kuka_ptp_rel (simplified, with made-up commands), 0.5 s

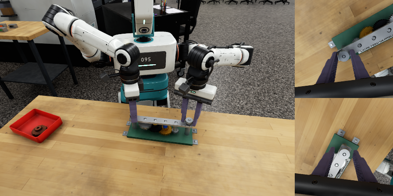R joints 143 17 -127 98 -41 73 143, 416 -85 93, 0 0 -100, -100 -5 0, 50. L joints 106 28 -84 87 104 -104 -157, 480 129 93, 0 0 -100, -61 -79 0, 34. Torso joints 216. Base. Camera 923 -80 568, -79 8 -61, 12 99 -2

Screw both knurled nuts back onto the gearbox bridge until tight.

R: PTP_REL {A1 0.75, A2 0.19, A3 0.61, A4 -0.71, A5 0.61, A6 1.45, A7 -0.26}
R: GRIP(49.7)
L: PTP_REL {A1 0.93, A2 -0.45, A3 0.61, A4 -0.97, A5 0.61, A6 -1.16, A7 -0.17}
L: GRIP(50.3)
